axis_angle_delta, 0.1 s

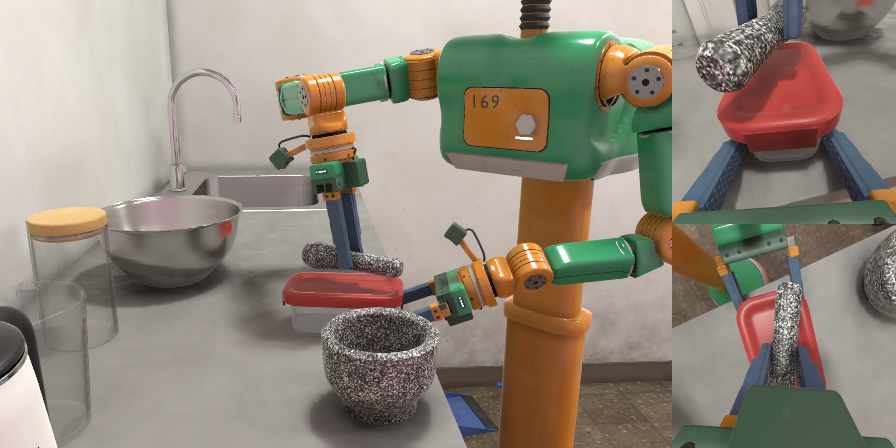R 348 -112 111, -4 19 -98, 96 27 1, 27. L 325 -85 15, 54 -75 -38, -81 -58 0, 76. Camera 960 418 378, -71 -65 -26, -67 74 -1

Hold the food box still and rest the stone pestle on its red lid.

right position: 0.0 0.0 -0.2; rotation: 0.01 -0.99 -0.14 0.1; gripper: 0.0
left position: 0.0 0.0 0.0; rotation: -0.76 -0.57 0.32 0.2; gripper: 7.1
